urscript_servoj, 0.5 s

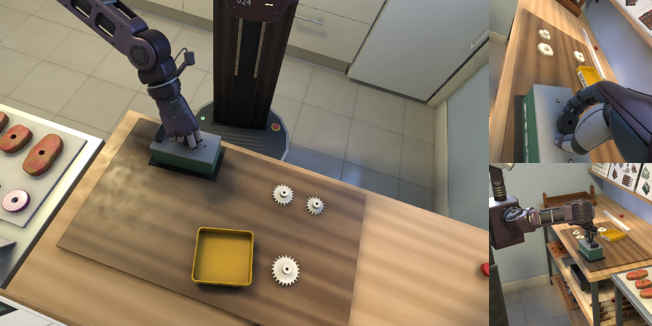R joints 111 53 -126 123 -116 37 -136, 459 -119 97, -1 -1 -100, 78 63 -1, 30, tips 11 18 104, 20 60 106, 4 61 106, -8 36 47, -18 35 43. Torso joints 611. Base. Camera 818 -14 665, -48 4 -88, -8 99 9
servoj([1.9313, 0.9224, -2.2048, 2.1383, -2.0249, 0.6395, -2.3816])
rq_move(159)
set_thumb([0.011, 0.018, 0.104])
set_index([0.020, 0.060, 0.106])
set_middle([0.004, 0.061, 0.106])
set_ring([-0.008, 0.036, 0.047])
set_little([-0.018, 0.035, 0.043])
set_torso([0.611])
set_base([0.000, 0.000, 0.0000])

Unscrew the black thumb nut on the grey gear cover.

servoj([1.8516, 0.6710, -2.0940, 2.2302, -2.2315, 1.4000, -1.1219])
rq_move(133)
set_thumb([0.012, 0.013, 0.105])
set_index([0.020, 0.065, 0.106])
set_middle([0.005, 0.065, 0.106])
set_ring([-0.008, 0.035, 0.054])
set_little([-0.017, 0.033, 0.049])
set_torso([0.612])
